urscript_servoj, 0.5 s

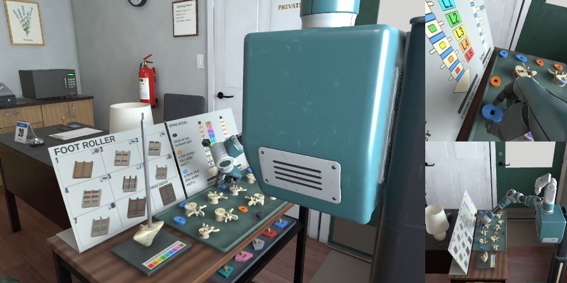R joints 71 52 -112 71 38 -61 157, 596 -469 26, 44 -4 -90, -11 -99 -1, 15, tips 15 25 124, 16 67 125, 7 44 71, -10 40 63, -21 39 57. Torso joints 741. Base. Camera -109 437 522, 62 -74 -27, -77 -64 -1
servoj([1.2340, 0.9117, -1.9606, 1.2391, 0.6598, -1.0636, 2.7485])
rq_move(215)
set_thumb([0.015, 0.025, 0.124])
set_index([0.016, 0.067, 0.125])
set_middle([0.007, 0.044, 0.071])
set_ring([-0.010, 0.040, 0.063])
set_little([-0.021, 0.039, 0.057])
set_torso([0.741])
set_base([0.000, 0.000, 0.0000])

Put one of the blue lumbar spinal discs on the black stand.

servoj([1.4057, 1.0177, -1.9500, 1.5524, 0.6838, -1.2911, 2.7240])
rq_move(254)
set_thumb([0.016, 0.037, 0.121])
set_index([0.017, 0.056, 0.122])
set_middle([0.007, 0.044, 0.065])
set_ring([-0.010, 0.041, 0.057])
set_little([-0.021, 0.041, 0.053])
